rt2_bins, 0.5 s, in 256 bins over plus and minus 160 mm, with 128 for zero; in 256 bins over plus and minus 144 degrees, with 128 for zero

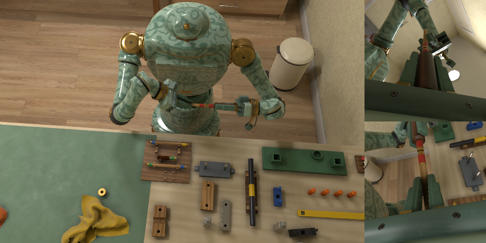R 427 25 265, -2 80 -59, 100 3 0, 11. L 424 138 260, 2 -100 2, 69 3 73, 25. Base. Camera 1042 39 1295, -46 -3 -89, -7 100 0

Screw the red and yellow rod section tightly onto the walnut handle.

0 128 126 128 128 128 128 254 129 127 128 129 82 128 255 128 128 128
